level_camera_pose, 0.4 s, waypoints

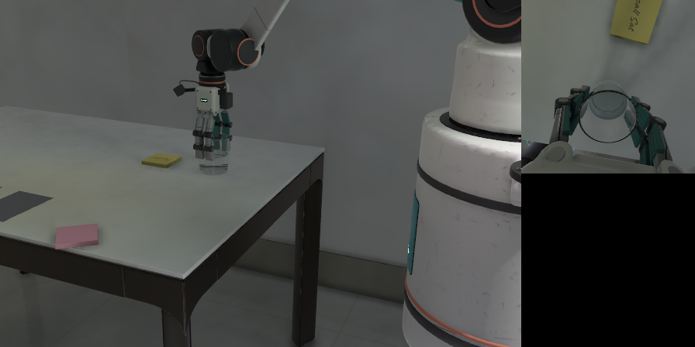R -111 433 1392, 0 100 0, 39 0 92, 76. Camera 1146, 0 34 94, 100 -1 0
R472608598500600500539500592076

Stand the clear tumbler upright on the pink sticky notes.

R472600598500600500539500592062
